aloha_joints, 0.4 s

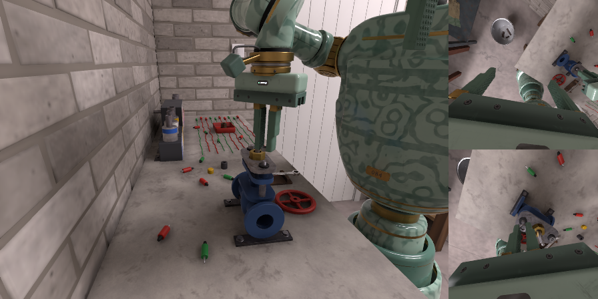R joints 120 12 -107 85 -98 96 -166, 513 -26 197, 1 0 -100, 43 -90 0, 12. L joints 133 39 -99 86 162 -131 95, 513 231 356, 0 0 -100, 0 -100 0, 110. Torso joints 269. Base. Camera 771 288 334, -45 -82 -35, -88 48 0
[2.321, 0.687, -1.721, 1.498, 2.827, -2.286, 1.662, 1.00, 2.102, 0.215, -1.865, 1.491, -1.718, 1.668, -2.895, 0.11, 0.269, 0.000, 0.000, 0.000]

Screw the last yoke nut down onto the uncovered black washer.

[2.321, 0.687, -1.721, 1.497, 2.826, -2.286, 1.662, 1.00, 2.075, 0.214, -1.874, 1.495, -1.732, 1.642, -2.876, 0.00, 0.269, 0.000, 0.000, 0.000]
